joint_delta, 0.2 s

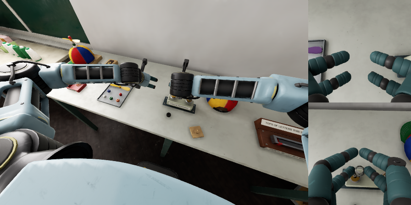R joints 97 17 -100 109 -137 84 8, 533 13 174, 76 0 -65, 0 -100 0, 1, tips 19 -10 129, 19 7 128, -19 15 131, -19 -16 131. L joints 87 60 -95 125 -136 68 -21, 535 194 130, 67 -2 -75, -8 -100 -4, 26, tips 19 21 109, 19 -21 109, -19 -21 109, -19 21 109. Torso joints 671. Base. Head 17 54. Camera 123 24 541, 56 17 -81, 30 -96 0

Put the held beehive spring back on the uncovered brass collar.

R474470477479466488518501t500500500i500500500m500492497r500509497 L464568494525397442558501t500500500i500500501m500500500r500500500 B500500500 E500499
